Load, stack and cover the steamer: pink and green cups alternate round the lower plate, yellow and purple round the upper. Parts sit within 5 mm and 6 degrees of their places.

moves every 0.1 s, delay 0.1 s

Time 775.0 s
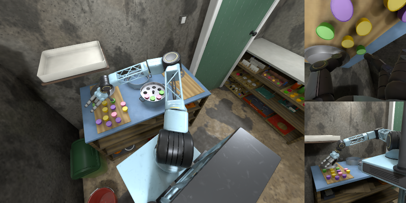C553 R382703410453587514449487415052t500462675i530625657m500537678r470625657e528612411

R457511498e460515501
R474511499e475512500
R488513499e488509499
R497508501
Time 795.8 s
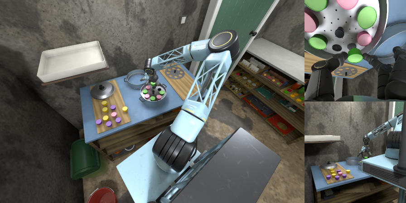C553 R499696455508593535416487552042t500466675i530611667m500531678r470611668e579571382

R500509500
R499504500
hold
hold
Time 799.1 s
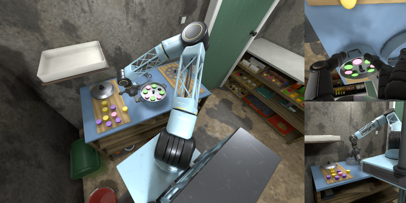C553 R463694410521595522470485594052t500462676i530625657m500537678r470625657e548566394

R464501458499519502500e460505510
R463501457500518502500e460506509
R462502460500518502500e458508508
R459505463500517502500e454509507
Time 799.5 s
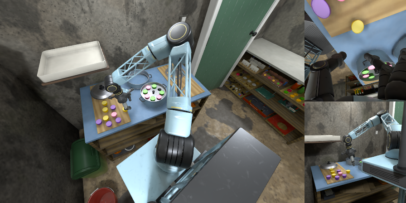C553 R448694393524596516497485599052t500462676i530625657m500537678r470625657e531568398

R455509472500513502500e452515508
R451514482500509501500e450520508
R449518494499505501500e451525507
R449521502e454527506
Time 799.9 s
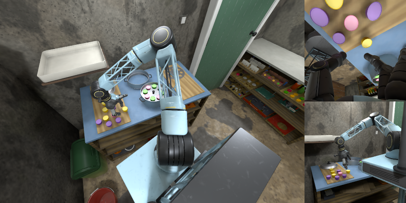C553 R429699383525596511515485598052t500462676i530625657m500537678r470625657e511573401

R456520505e461525504
R466519505e469521502
R481515503501500501500e482514501
R492511502
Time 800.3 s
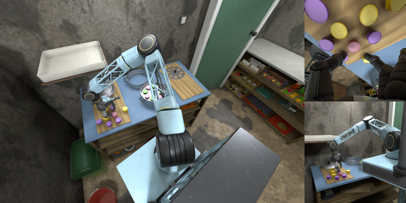C553 R412707384525596510515486598052t500462676i530625657m500537678r470625657e494584403

R499507501
R500504501
hold
hold
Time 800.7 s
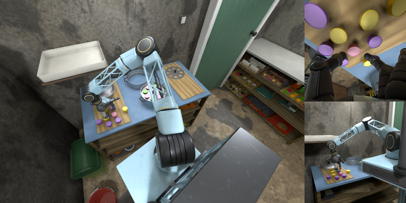C553 R411710385524596511516485598052t500462676i530625657m500537678r470625657e492586403

hold
R500505500
R500511501
R500517501e497512503
R500519500t500501500m500498500e497515504
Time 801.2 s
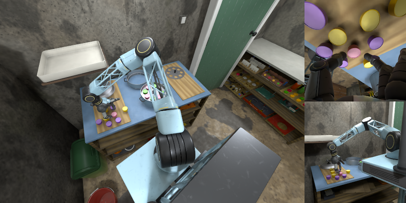C553 R411713385524596511516485598052t500462676i530625657m500537678r470625657e491588404

R501517499r500500501
R500513500t500503500i500495504m500495499r500495504
Ri500500499m500498500r500500501
R500502500i500499501m500496499r500499501
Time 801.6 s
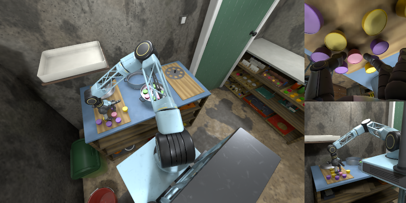C553 R411719385524596511516485598048t500463676i530622659m500534678r470622660e490592405

Ri500503498m500500501r500505496
Rt500503500i500502499m500497500
Rt500504500m500496500
Rt500504500
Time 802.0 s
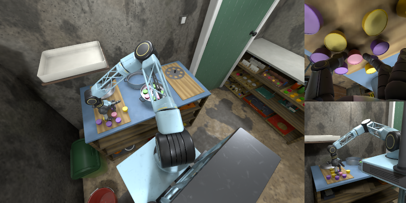C553 R411719385524596511516485598044t500465676i530625657m500532678r470623658e490592405

Rt500500501m500499500
Rt500502500i500497502m500496499r500499501
Ri500495504r500497503
R500497500t500503499i500495505m500494499r500496504
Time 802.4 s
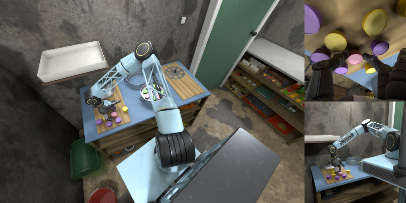C553 R411719385524596511516485598042t500466676i530623659m500531678r470623659e490592405

R500490500i500492506m500495499r500496504
R502478499t500504499i500492506e508486498
R506464499i500493505r500498502e516478497
R519460497i500495503r500498502e524470495
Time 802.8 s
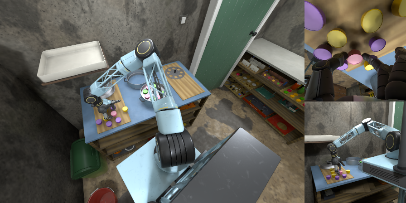C553 R412713385524596511515485598041t500466676i530614665m500530678r470618663e491589404

R535464494r500497502e536468495
R549471492r500499501e545469495
R554475494e550471493
R554479501499500499500e552474492
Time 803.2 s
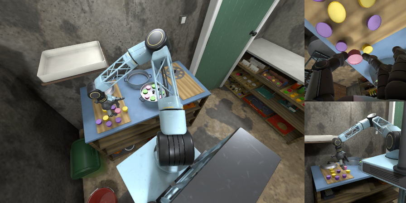C553 R427699382523597512516485598041t500466676i530610667m500530678r470613667e505577402

R554484511e554479491
R552489523499500499500e555484491
R548495533e552491491
R544498539500499499500e548495491
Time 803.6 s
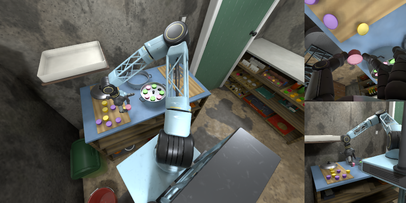C553 R448693388523597511515485598041t500466676i530610667m500530678r470616664e527568399

R543500542e545498491
R543500542500499500500e542498489
R542500542500499500500e540498488
R542499542e537499488
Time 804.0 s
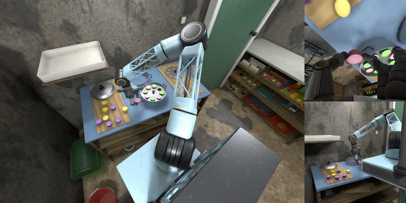C553 R466693405523597511514486598041t500466676i530610667m500530678r470616664e547566394

R542500541500499499500e535501489
R543500541e533503489
R542500541501499500500e531502488
R542499542501499500500e528502488
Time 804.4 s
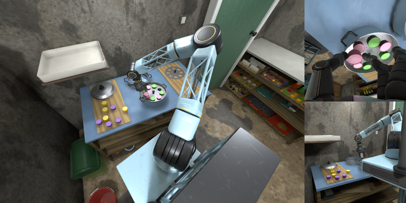C553 R484693422524597511512486598041t500466676i530610667m500530678r470616664e562567390

R542500542e526503489
R542500542501499500500e524505490
R542499541501499500500e522506491
R538504536e518509494
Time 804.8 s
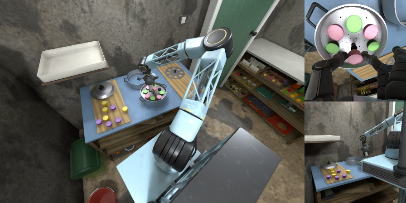C553 R501693439523597511511486598041t500466676i530610667m500530678r470616664e573569385

R529512529501499500500e513513499
R519517518e507513503
R508516508e502509504
R502512502e499507504
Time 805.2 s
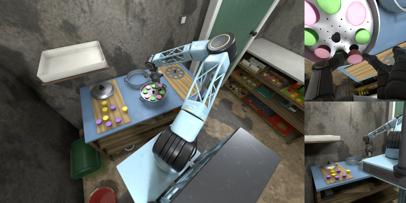C553 R512698450523597512510486598041t500466676i530610667m500530678r470616664e579574384

R499506500e498505503
R499502500
hold
hold
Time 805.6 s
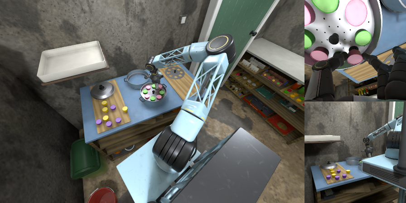C553 R512700450523597512510485598041t500466676i530610667m500530678r470616664e579576385

hold
R499504500
R499508500t500503499m500497499
R499510500t500501500m500499500
R500509500t500499500m500501500
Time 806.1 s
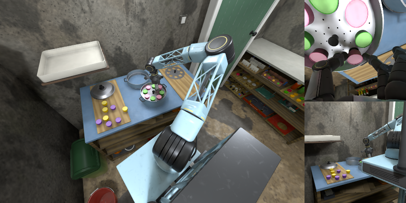C553 R512702450523596512510485598041t500466676i530610667m500531678r470616664e579576386

hold
R500502500t500498500m500501500
R500500500m500501500
Rt500498500m500502500
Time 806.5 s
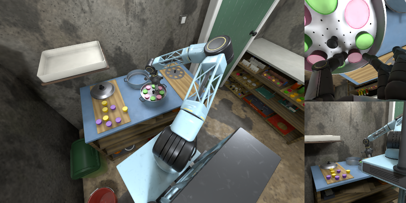C553 R512704450523596512510485598044t500465676i530610667m500532678r470616664e578578387

R500501500t500499500i500505497r500503498
R500500500i500509494r500506495
R500495499i500510493m500501500
R500487499i500509493e502494496
R499476499i500506495r500504496e503489493
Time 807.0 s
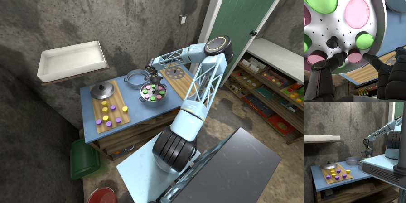C553 R512704450523597512510485598046t500464676i530618663m500533678r470620661e578577386

R497469500499502501500r500503497e503485491
R491469499498506505500i500502498e504487491
R486474498497510509500r500505496e507494492
R483481498498513511500i500501499e509500494
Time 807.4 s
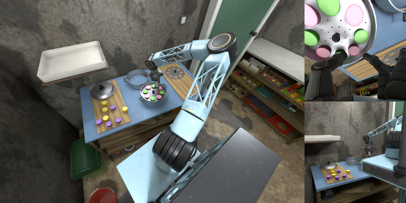C553 R510693450521597511514486598047t500464676i530624658m500534678r470621660e580572383

R481486498498514512500r500503497e510504495
R480489497498513512500e510505496
R481489497499513512500e512506495
R482489497500512512500
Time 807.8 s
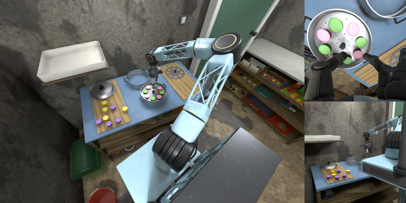C553 R503686449507600505533493594047t500464676i530624657m500534678r470625657e583572381

R483490497500511511500
R487493498500508509500
R492496498500505506500
R496498499500503503500
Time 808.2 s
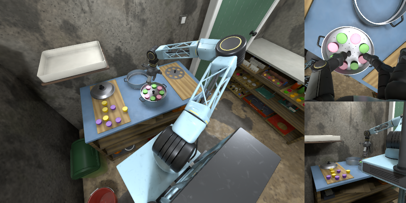C553 R495682448493600505548499588047t500464676i530624657m500534678r470625657e587574379

hold
hold
hold
hold
Rt500492503i500496504m500508502r500495504
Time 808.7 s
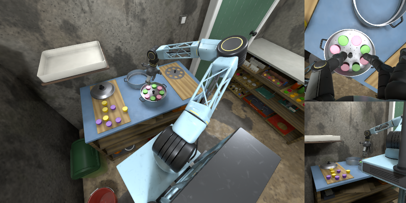C553 R494682448490599506550500586047t500464676i530624657m500534678r470625657e588574378

Rt500473506i500485512m500525505r500485512
Rt500455503i500473518m500545503r500474518
Rt500451497i500471517m500546498r500471517
Rt500466495i500479511m500530496
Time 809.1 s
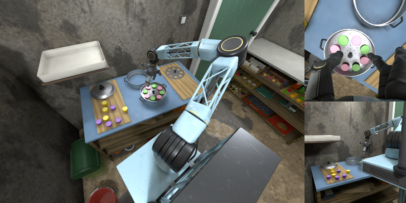C553 R494682448490599506550500586091t500443682i530612667m500557683r470612667e588574378

Rm500517495
Rt500491497
hold
R499500500500501501500t500499499i500498500m500499500r500497501
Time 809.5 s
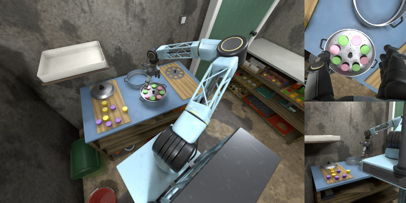C553 R494682448490599506550500586152t500410677i530591678m500589678r470592678e588574378

R499500503499504501500t500504499i500494500m500495500r500494500
R499500508498507501500t500508500i500491500m500491500r500491500
R497500514496512502500t500510500i500490500m500490500r500490500e495508508
R497501518494515502500t500510500i500490500m500490500r500490500e493511511
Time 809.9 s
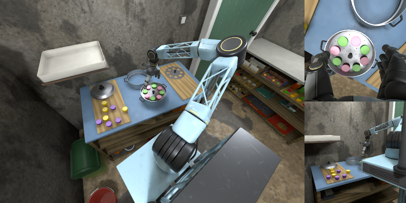C553 R494682449489599505555502584148t500413676i530585679m500584678r470585678e587574379

R497501519494517503500t500509500i500490500m500489500r500489500e492511511
R497501520494518504500t500507499i500490499m500489499r500489499e493510510
R497501519494518504500t500506499i500490499m500489499r500489499e494510509
R497501520495518504500t500506500i500490500m500490500r500489500e495510508
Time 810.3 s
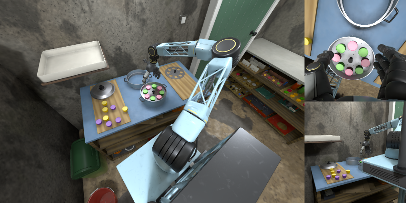C553 R493682457485599499572511568124t500423677i530572679m500571678r470571678e585579383

R497501520496517504500t500507499i500490500m500490500r500489500
R497500519496517505500t500508499i500489500m500489500r500489500
R497501519496518506500t500509500i500488500m500488500r500488500
R498502519496518506500t500510500i500488500m500488500r500488500e500511504
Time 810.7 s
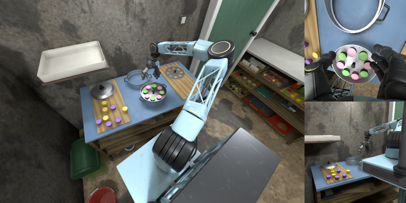C553 R492683465479598496586521547104t500431676i530560678m500558678r470558678e582583386

R498501519497517506500t500510500i500488500m500488500r500488500e502512503
R498501519497517506500t500510500i500488500m500488500r500488500e501510503
R497501519498518506500t500510500i500488500m500488500r500488500e502508502
R497501518498518506500t500510500i500488500m500488500r500488500
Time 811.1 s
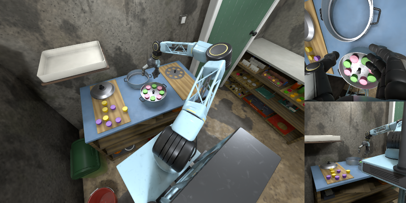C553 R490683473470595497593530523080t500441676i530546678m500544678r470544678e582587388

R498501518499518507500t500510500i500488500m500488500r500488500
R498501518499518507500t500511500i500488500m500488500r500488500
R498502518499518507500t500512500i500488500m500488500r500489500e505507499
R497504518500517507500t500512500i500494500m500495500r500496500
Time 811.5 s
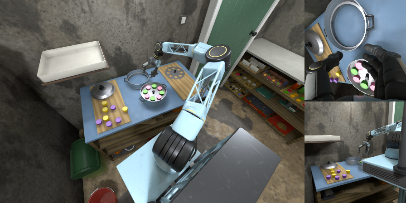C553 R489684480461592503592539498055t500452676i530532678m500530678r470530678e583589389

R498513516500517507500t500512500i500495500m500495500r500496500
R498522515500516506500t500512500i500496500m500497500r500496500
R499531510501510504500t500512500e502517504
R499533505501505502500t500502500i500499500m500499500r500499500e502519504
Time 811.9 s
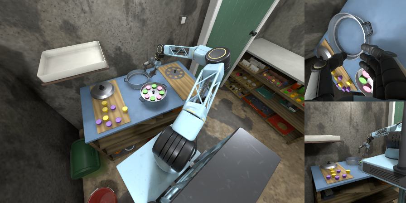C553 R488689487455588512585547476035t500465676i530524678m500523678r470524678e584593389

R500527500t500502499i500497500m500498500r500498500e501515503
R500516500t500502500i500499500m500499500r500500501e500509502
R499507499t500505500
R500504499m500501500
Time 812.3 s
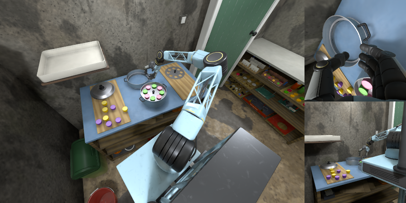C553 R488699489453587515583549472028t500470676i530521678m500521678r470521678e584599390

Rt500505500
R500500500t500502499i500499499m500499500r500498499
Rt500502500i500501500m500500501r500500499
Ri500501500m500500501
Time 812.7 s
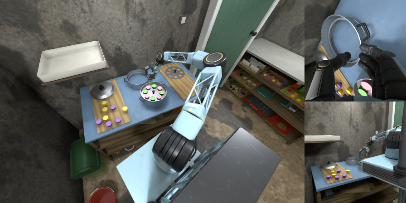C553 R488700489454587515583549472022t500475675i530520678m500521678r470521678e584600391

R500501500m500501500
R501505499
R501510498m500500499
R501516497
R501519498
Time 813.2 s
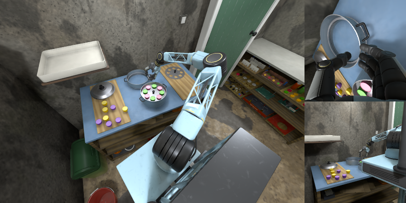C553 R488702488454587515583549472022t500476676i530521678m500522678r470522678e584600391

R501521499e501513502
R500520499e500514503
R500519499e499512503
R500516500t500502500i500499500m500499500r500499500e498509503
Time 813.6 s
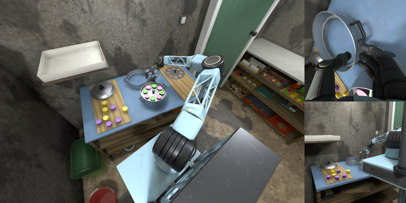C553 R488711488453587515583549472022t500476676i530521678m500522678r470522678e584605392

R500513500t500505500i500495500m500496500r500496500e499508502
R500510500
R500505500t500505500i500495500m500496500r500496500
Rt500501500i500499500m500500501r500500501
